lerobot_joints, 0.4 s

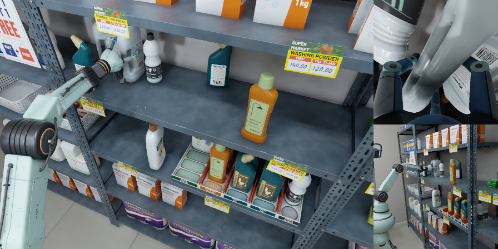R joints -17 31 68 57 -25 -146, 810 156 518, 100 -7 0, 7 100 0, 72, tips 0 -44 150, 38 22 148, -39 21 148. Torso joints 313. Base. Camera -40 -498 1071, 66 30 -69, 41 -91 0
{"j1.pos": -17.5, "j2.pos": 31.3, "j3.pos": 67.7, "j4.pos": 57.3, "j5.pos": -25.3, "j6.pos": -146.1, "grip.pos": 51, "thumb_x.pos": 0.0, "thumb_y.pos": -43.7, "thumb_z.pos": 149.8, "index_x.pos": 38.2, "index_y.pos": 21.9, "index_z.pos": 148.2, "middle_x.pos": -38.6, "middle_y.pos": 21.2, "middle_z.pos": 148.0, "t1.pos": 313.2, "forward.pos": 0.0, "left.pos": 0.0, "turn_left.pos": 0.0}

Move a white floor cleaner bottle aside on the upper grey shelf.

{"j1.pos": -17.6, "j2.pos": 30.9, "j3.pos": 67.5, "j4.pos": 58.0, "j5.pos": -25.3, "j6.pos": -147.7, "grip.pos": 40, "thumb_x.pos": 0.0, "thumb_y.pos": -16.7, "thumb_z.pos": 143.5, "index_x.pos": 31.2, "index_y.pos": 1.8, "index_z.pos": 144.9, "middle_x.pos": -29.9, "middle_y.pos": 0.0, "middle_z.pos": 144.0, "t1.pos": 313.3, "forward.pos": -0.1, "left.pos": -0.1, "turn_left.pos": 0.0}
